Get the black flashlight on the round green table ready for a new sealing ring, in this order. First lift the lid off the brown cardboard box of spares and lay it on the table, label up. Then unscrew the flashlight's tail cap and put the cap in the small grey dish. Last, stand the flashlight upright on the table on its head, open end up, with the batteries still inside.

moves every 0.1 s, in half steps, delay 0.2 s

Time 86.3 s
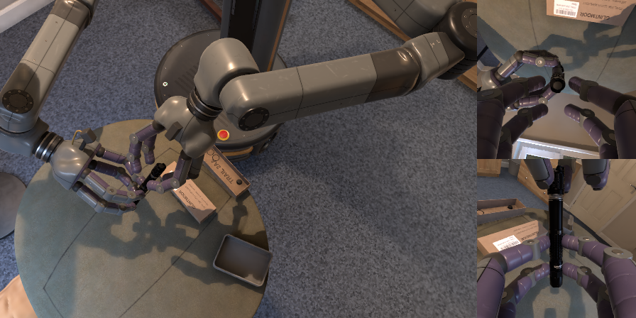C566 R465697312585537463484452414011t522485675i522515675m478516675r478482675e434665441 L476674317450580466564508424031t522525676i522475676m478478675r478522676e612624365

L497506518449580466500r500501500
L499506517451580466500
L504508518451578468500
L507508515451576468500
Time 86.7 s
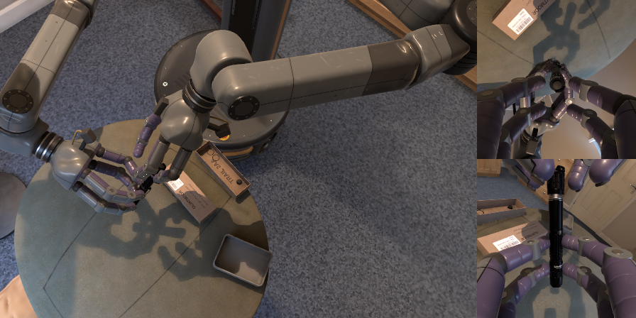C566 R465697312585537463484452414011t522485675i522515675m478516675r478482675e434665441 L474674321450579466503462408031t522525676i522475676m478475676r478525676e612620364

L508510512453574467500
L509510509453574467500e508520510
L511510509452574470500e515528518
L515510506454574469500e515524518
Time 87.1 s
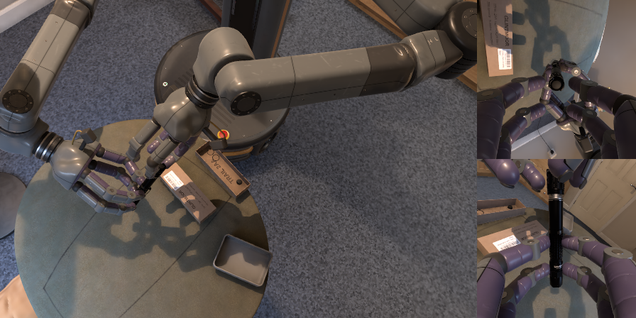C566 R465697312585537463484452414011t522485675i522515675m478516675r478482675e434665441 L476676324450580466443440444031t522525676i522475676m478475676r478525676e613626366

L515510501454572469500e509520516
L514508497454572469500e511516515
L514508497454572469500e509514514
L513506494455570471500e509510514
